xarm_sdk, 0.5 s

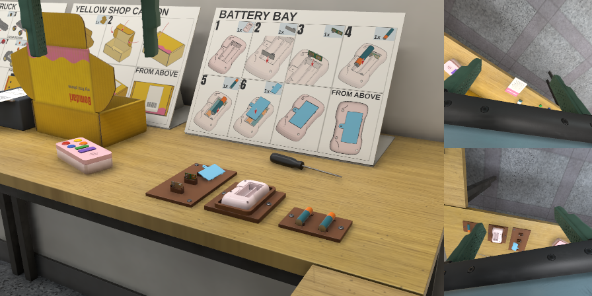R 280 -413 1075, 0 0 -100, 0 100 0, 110. L 431 -22 1072, 0 0 -100, 0 100 0, 110. Camera -213 -596 1145, 93 10 -34, 10 -100 -1
right.set_servo_cartesian([279.6, -412.8, 1075.0, -180.0, 0.0, -180.0])
right.set_gripper_position(850)
left.set_servo_cartesian([431.5, -22.0, 1071.8, -180.0, 0.0, -180.0])
left.set_gripper_position(850)

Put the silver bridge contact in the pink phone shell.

right.set_servo_cartesian([306.2, -417.4, 1065.5, -180.0, 0.0, -189.7])
right.set_gripper_position(380)
